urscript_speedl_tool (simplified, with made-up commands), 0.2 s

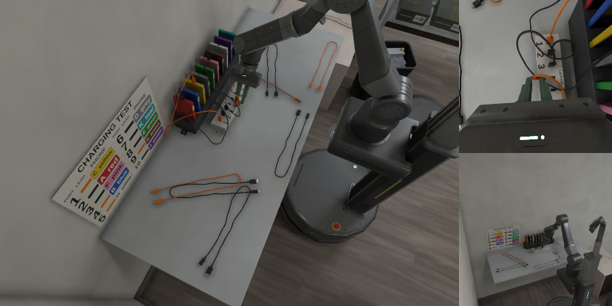R 43 919 711, -21 87 -45, -91 0 42, 15. Base. Camera 991, 0 89 46, 100 0 0

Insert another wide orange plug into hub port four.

speedl(in_tool([-0.003, 0.023, 0.004, 0.00, 0.00, 0.00]), a=5)
rq_move(255)
set_base([0.000, 0.000, 0.00])
